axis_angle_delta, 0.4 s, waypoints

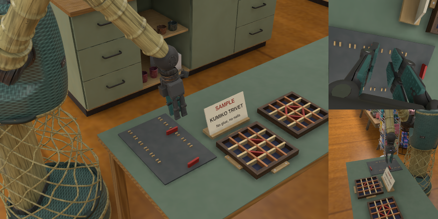R 691 -235 116, 16 0 -99, 54 -84 9, 26. Base. Camera 747 -1398 982, -7 80 -59, 100 7 -3

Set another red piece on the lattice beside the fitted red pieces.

position: -2.5 0.7 -6.8; rotation: -0.03 0.84 0.54 10.5
base: 0.0 0.0 0.0
